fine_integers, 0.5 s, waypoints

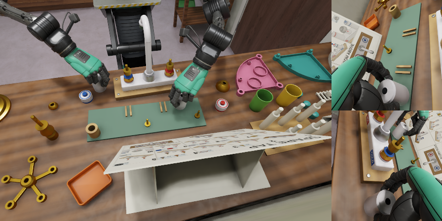R 392 -157 808, 0 0 -100, 53 85 0, 40, tips 15 14 124, 24 69 126, 6 68 126, -10 43 56, -22 41 51. L 530 117 817, 0 0 -100, -56 83 0, 39, tips 16 -16 124, 24 -69 125, 6 -70 125, -10 -43 56, -22 -42 51. Base. Camera 887 -40 1335, -52 15 -84, 22 98 5
39250,-15683,80829,-8673,-30175,-3,3959,1512,1421,12437,2389,6911,12565,644,6850,12558,-960,4263,5604,-2168,4149,5093,52954,11674,81746,-9209,30000,-26,3909,1560,-1579,12448,2378,-6932,12508,642,-7044,12537,-1001,-4295,5590,-2163,-4159,5109,0,0,0

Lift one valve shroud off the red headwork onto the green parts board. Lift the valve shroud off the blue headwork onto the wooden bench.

39266,-15672,80595,-8691,-30177,2,4999,1509,869,12444,2410,7784,12580,646,7721,12575,-964,4224,5697,-2116,4086,5152,52946,11653,81521,-9203,29963,-38,4970,1553,-966,12455,2396,-7744,12520,641,-7854,12548,-994,-4145,5699,-2106,-4109,5139,-1,-4,0
